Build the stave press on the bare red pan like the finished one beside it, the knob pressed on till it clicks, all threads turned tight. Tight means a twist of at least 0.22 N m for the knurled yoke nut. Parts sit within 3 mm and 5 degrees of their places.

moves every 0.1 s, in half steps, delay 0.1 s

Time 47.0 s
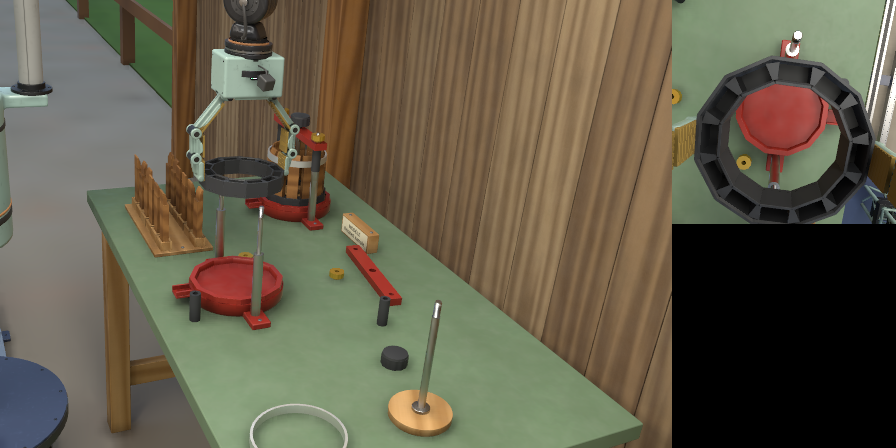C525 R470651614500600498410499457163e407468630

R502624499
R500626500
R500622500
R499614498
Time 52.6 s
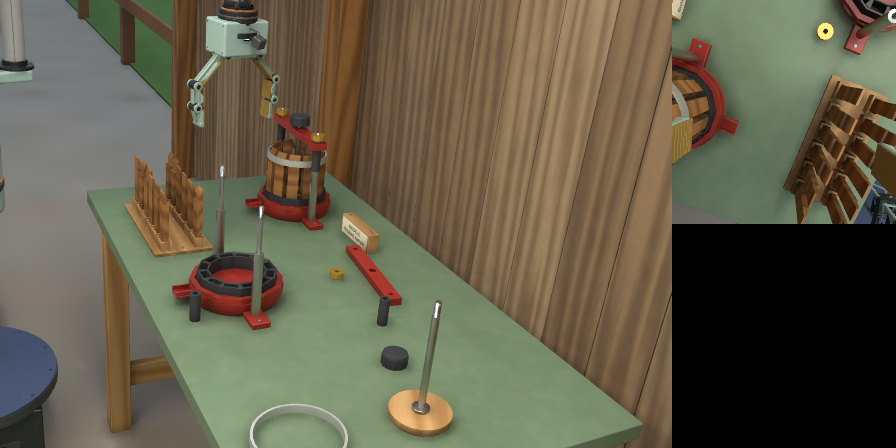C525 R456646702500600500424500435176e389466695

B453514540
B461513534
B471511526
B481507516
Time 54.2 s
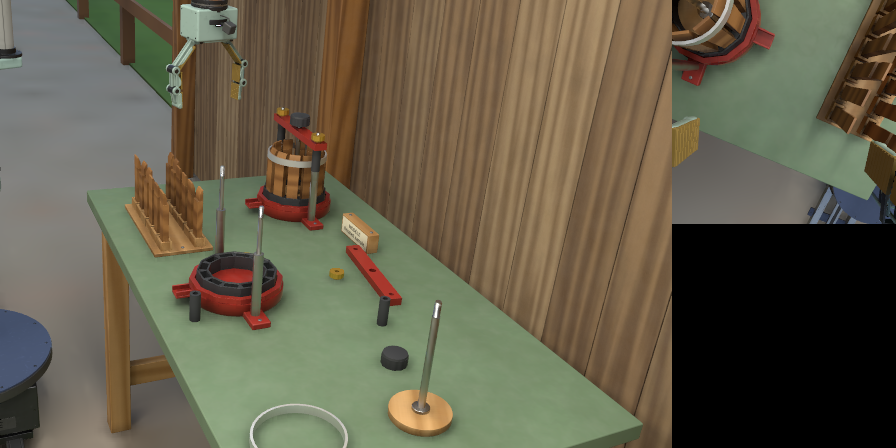C525 R434649738501600501423501437159e375463732

R414534423498534502460
R433562440498526502460
R453586460498518504460
R477584482498508504460
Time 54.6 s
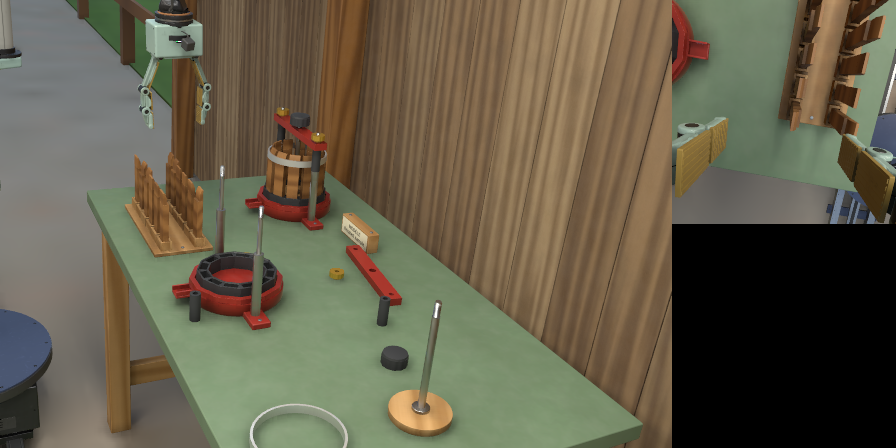C525 R417662722502600501410502456104e378465721

R492562495498502504460
R496530500498500502460
R502510500498500500460
R500498500498500500473
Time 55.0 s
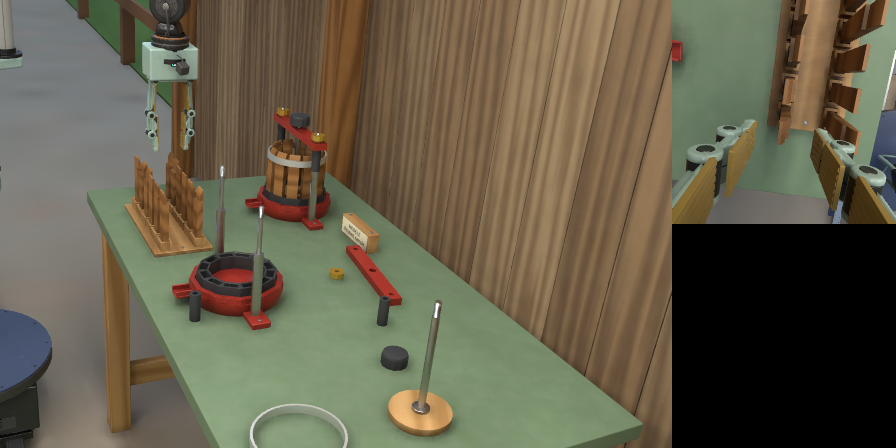C525 R416670722500600501410500457054e385471721

hold
hold
R500518500500498500500
R500538500
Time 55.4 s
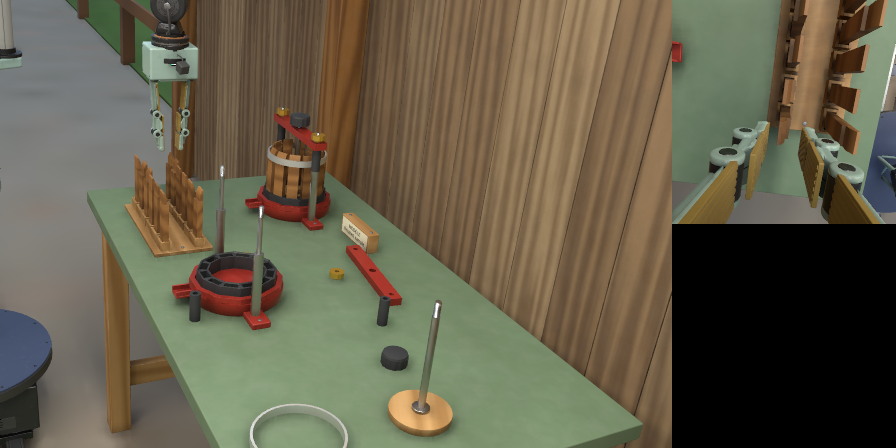C525 R416671722500600500410500457034e386472721

R502560500
R500566500
R500558500500498500500
R500540500500498500466
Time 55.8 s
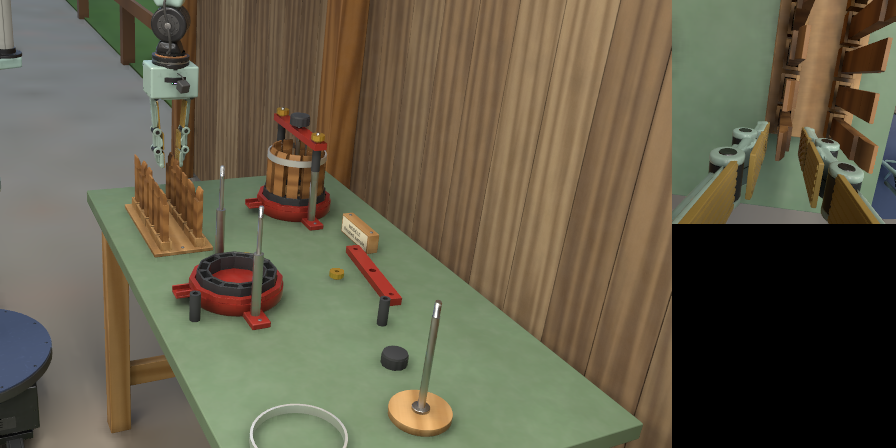C525 R416683722500600500410500456034e394481722

R500518500500500498500
hold
hold
hold
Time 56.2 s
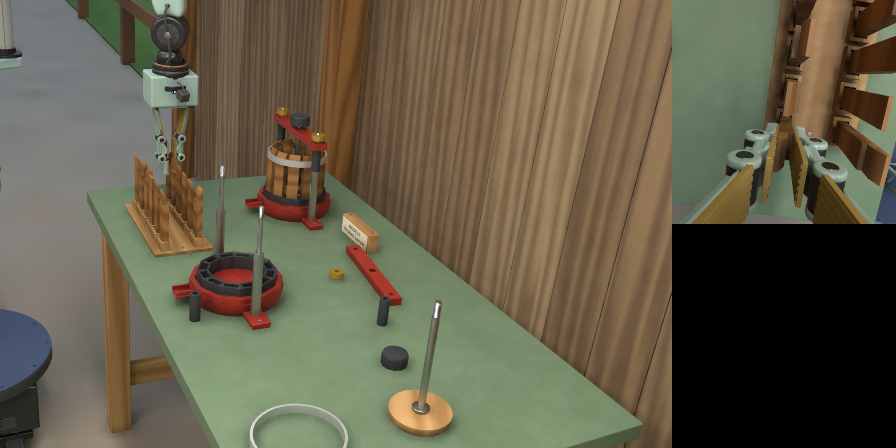C525 R416687722500600500410500456013e398485722

hold
R500496500
R500476500
R500450500
R498416500
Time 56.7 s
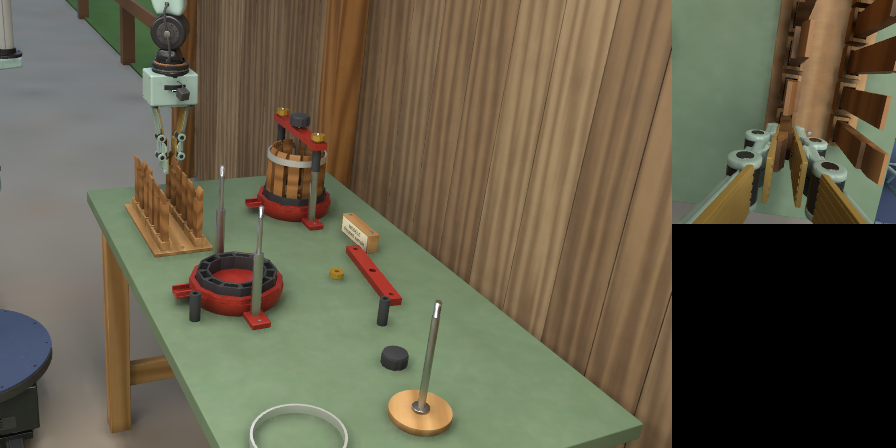C525 R416683722500600500410500456013e394481722

R500394500
R498382500
R500380498
R503380492
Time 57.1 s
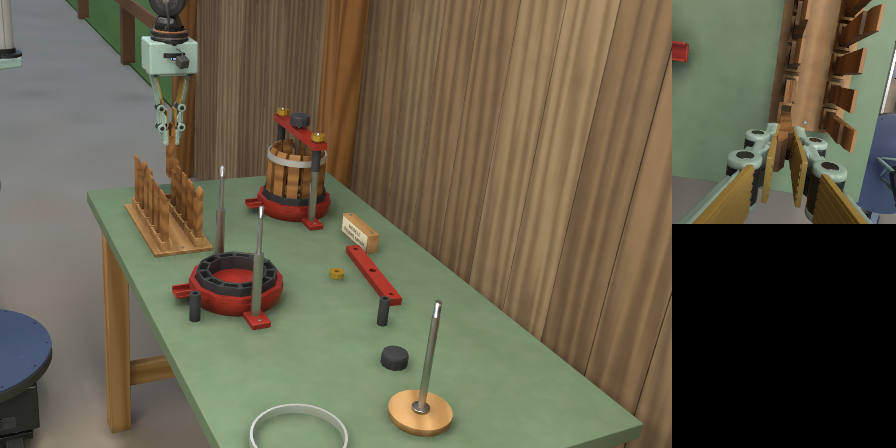C525 R416664722501600500410501456013e379466721

R506388480
R518420447
R531458412
R539492391
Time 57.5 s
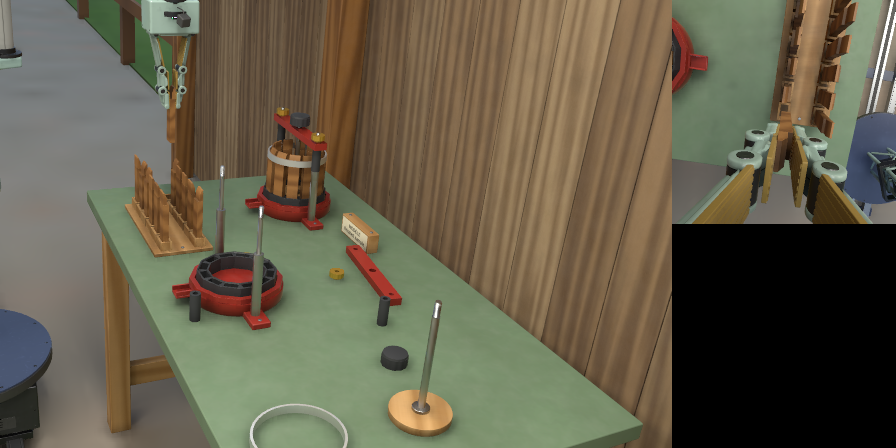C525 R417641717501600500410501456013e361452718

R539512385
R539520385
R538520383
R538520383
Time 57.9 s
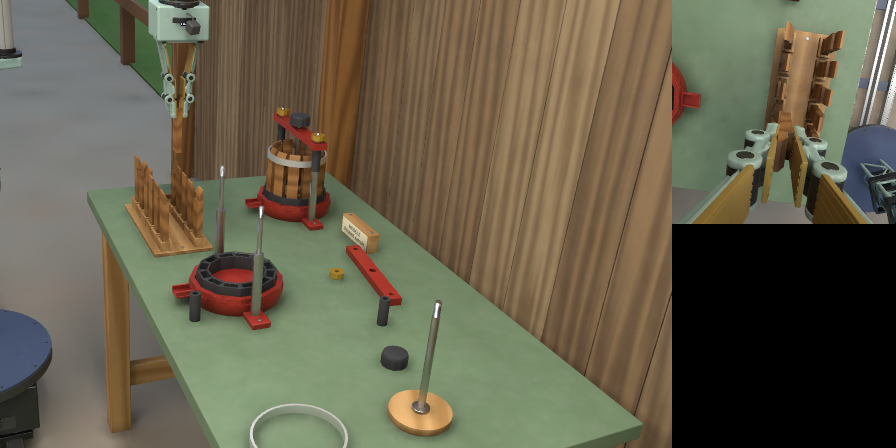C525 R426641693499600502410501456013e365456702

R540520383
R540520383
R538520383
R538520383
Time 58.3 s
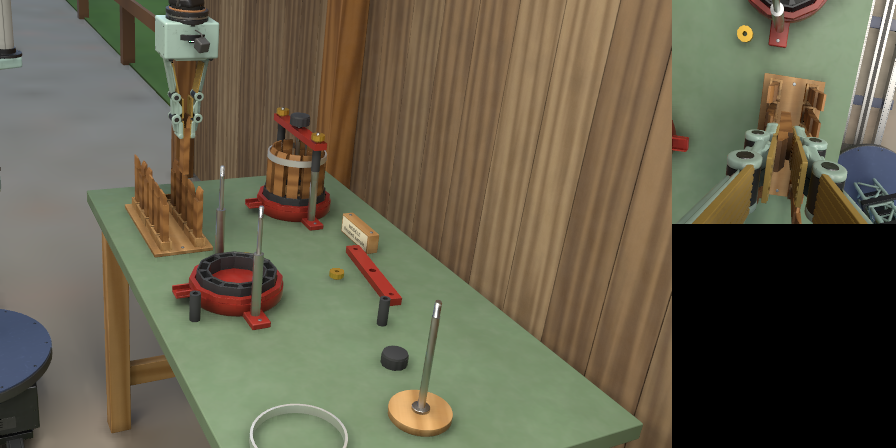C525 R434645668499600502410500456013e371463688

R539522385
R539520385
R540520383
R538520383496502498500
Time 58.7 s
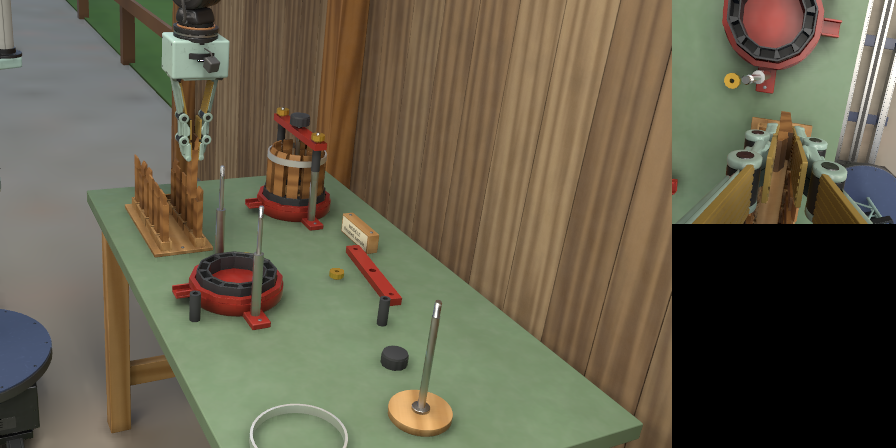C525 R443649641499600502410500456013e377475669

R537524385
R537528387
R537540393
R527566418
